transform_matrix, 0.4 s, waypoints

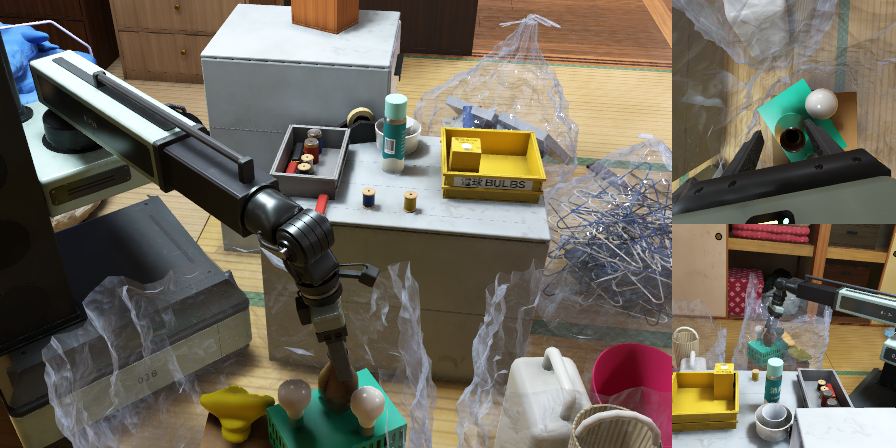R 189 -721 474, 18 -10 -98, -49 -87 0, 70. Camera -307 -1369 1343, 48 65 -59, 80 -60 0
matrix: 0.852 -0.489 0.184 0.189 -0.479 -0.872 -0.100 -0.721 0.209 -0.003 -0.978 0.474; gripper: 0.070

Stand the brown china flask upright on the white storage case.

matrix: 0.852 -0.490 0.183 0.187 -0.480 -0.872 -0.099 -0.733 0.209 -0.004 -0.978 0.475; gripper: 0.067
